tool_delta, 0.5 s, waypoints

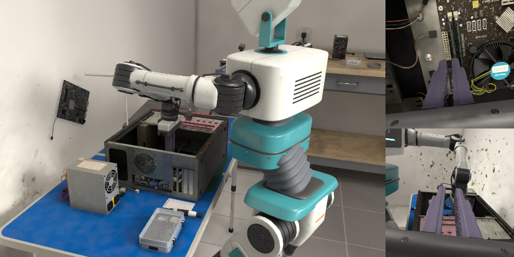R 125 385 1601, -50 0 -87, -87 0 50, 16. L -82 675 1356, 0 100 0, -33 0 -94, 8. Base. Camera 739, 0 38 93, 100 -1 0

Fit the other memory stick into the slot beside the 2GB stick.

R500502500500500500500 L501502494500500500501 B500500500
